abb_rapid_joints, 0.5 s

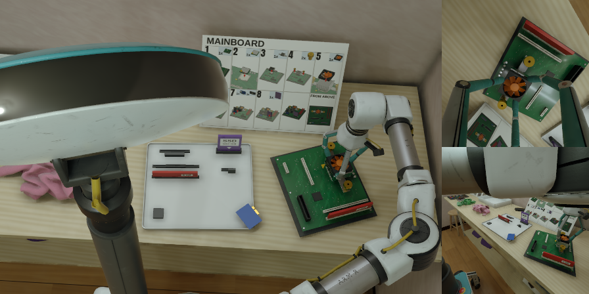R joints 111 55 -115 69 -77 82 74, 631 -410 79, 0 0 -100, -44 90 0, 61, tips 0 -35 199, 33 19 199, -33 19 199. Torso joints 278. Base. Camera -144 -150 1472, 48 6 -88, 17 -99 3
MoveAbsJ [111.3,55.4,-115.4,68.6,-77.5,81.8,74.4], vmax, fine, tool0;
g_MoveTo 60.6;
Set_thumb [0.0,-34.7,198.6];
Set_index [32.6,18.7,198.7];
Set_middle [-32.8,19.1,199.1];
Set_torso [277.6];
Set_base [0.0,0.0,0.0];

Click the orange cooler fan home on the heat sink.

MoveAbsJ [110.4,55.3,-115.4,68.2,-77.5,81.0,74.1], vmax, fine, tool0;
g_MoveTo 46.1;
Set_thumb [0.0,-20.9,195.7];
Set_index [9.7,9.6,194.5];
Set_middle [-10.6,9.0,194.0];
Set_base [-0.1,-0.1,0.0];
